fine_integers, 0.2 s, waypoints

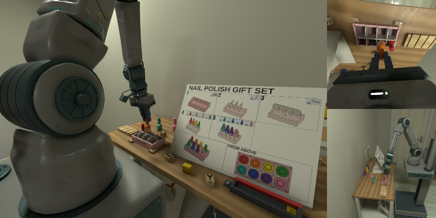R 419 243 114, 23 5 -97, -20 98 0, 15. Base. Camera 19 -290 341, 67 69 -27, 71 -70 -6
41852,24258,11362,-2914,28923,408,1496,0,0,0

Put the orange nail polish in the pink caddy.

41842,24272,10150,-2923,28850,355,0,0,1,1
